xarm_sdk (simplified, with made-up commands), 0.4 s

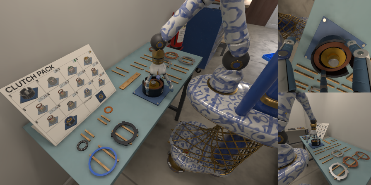R 360 210 64, -8 0 -100, 100 1 -8, 133, tips 0 -88 144, 60 30 150, -63 30 150. Base. Camera 82 780 604, 42 -59 -69, -81 -58 0
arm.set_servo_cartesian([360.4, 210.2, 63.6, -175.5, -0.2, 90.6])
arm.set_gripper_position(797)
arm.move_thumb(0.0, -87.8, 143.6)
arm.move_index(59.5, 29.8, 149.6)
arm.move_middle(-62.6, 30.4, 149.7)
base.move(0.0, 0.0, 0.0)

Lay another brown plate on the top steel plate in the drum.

arm.set_servo_cartesian([361.3, 210.2, 64.5, -175.3, -0.2, 90.5])
arm.set_gripper_position(822)
arm.move_thumb(0.0, -90.4, 142.6)
arm.move_index(61.1, 30.6, 149.5)
arm.move_middle(-64.8, 31.8, 149.7)
